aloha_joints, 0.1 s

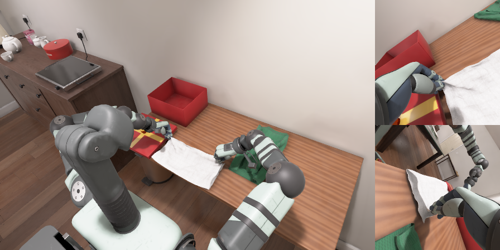R joints 113 16 43 78 -6 -55 -109, 503 8 48, 5 26 -96, -52 83 20, 0, tips 10 39 104, 18 40 105, 4 44 107, -10 38 103. L joints 132 71 48 118 46 10 -34, 502 290 50, 5 -31 -95, -99 -14 -1, 0, tips 14 -39 104, 18 -44 106, 4 -38 105, -10 -38 103. Torso joints 583. Base. Camera -44 -335 863, 55 50 -67, 59 -80 -11
[2.296, 1.244, 0.834, 2.056, 0.808, 0.183, -0.585, 0.00, 0.014, -0.039, 0.104, 0.018, -0.044, 0.106, 0.004, -0.038, 0.105, -0.010, -0.038, 0.103, 1.980, 0.284, 0.748, 1.360, -0.109, -0.966, -1.897, 0.00, 0.010, 0.039, 0.104, 0.018, 0.040, 0.105, 0.004, 0.044, 0.107, -0.010, 0.038, 0.103, 0.583, 0.000, 0.000, 0.000]

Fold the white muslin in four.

[2.286, 1.234, 0.829, 2.067, 0.796, 0.226, -0.581, 0.00, 0.016, -0.066, 0.087, 0.016, -0.024, 0.096, 0.004, -0.028, 0.100, -0.010, -0.038, 0.103, 1.972, 0.280, 0.745, 1.356, -0.112, -0.963, -1.900, 0.00, 0.018, 0.071, 0.086, 0.016, 0.022, 0.095, 0.004, 0.029, 0.100, -0.010, 0.039, 0.102, 0.583, 0.000, 0.000, 0.000]
